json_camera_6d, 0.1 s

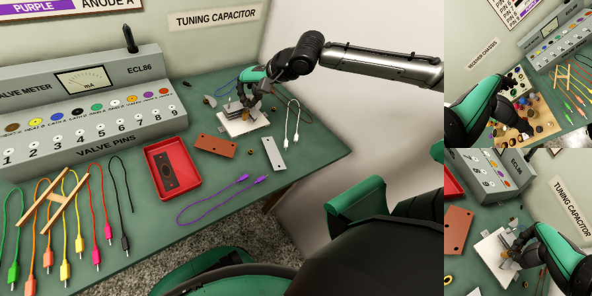R 77 -138 556, 0 50 87, -73 -59 34, 4, tips 15 35 124, 23 48 123, 6 60 126, -10 43 56, -22 42 51. L -466 112 115, -7 58 81, 46 74 -49, 96, tips 15 12 123, 21 -106 124, 4 -106 125, -13 -107 122, -28 -104 102. Base. Head -28 47. Camera 1261, 7 -58 -81
{"right": {"position": [0.077, -0.138, 0.556], "rotation": [-0.681, 0.634, -0.367, -0.732, -0.590, 0.340], "gripper": 0.004, "thumb": [0.015, 0.035, 0.124], "index": [0.023, 0.048, 0.123], "middle": [0.006, 0.060, 0.126], "ring": [-0.010, 0.043, 0.056], "little": [-0.022, 0.042, 0.051]}, "left": {"position": [-0.466, 0.112, 0.115], "rotation": [0.886, -0.339, 0.316, 0.459, 0.743, -0.488], "gripper": 0.096, "thumb": [0.015, 0.012, 0.123], "index": [0.021, -0.106, 0.124], "middle": [0.004, -0.106, 0.125], "ring": [-0.013, -0.107, 0.122], "little": [-0.028, -0.104, 0.102]}, "base": [0.000, 0.000, 0.000], "head": [-0.481, 0.820]}

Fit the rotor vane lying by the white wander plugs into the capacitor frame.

{"right": {"position": [0.076, -0.135, 0.561], "rotation": [-0.681, 0.634, -0.367, -0.732, -0.590, 0.340], "gripper": 0.000, "thumb": [0.014, 0.046, 0.120], "index": [0.023, 0.047, 0.123], "middle": [0.006, 0.051, 0.122], "ring": [-0.010, 0.043, 0.056], "little": [-0.022, 0.042, 0.051]}, "left": {"position": [-0.466, 0.112, 0.115], "rotation": [0.886, -0.340, 0.316, 0.459, 0.743, -0.488], "gripper": 0.096, "thumb": [0.015, 0.012, 0.123], "index": [0.021, -0.106, 0.124], "middle": [0.004, -0.106, 0.125], "ring": [-0.013, -0.107, 0.122], "little": [-0.028, -0.104, 0.102]}, "base": [0.000, 0.000, 0.000], "head": [-0.481, 0.820]}
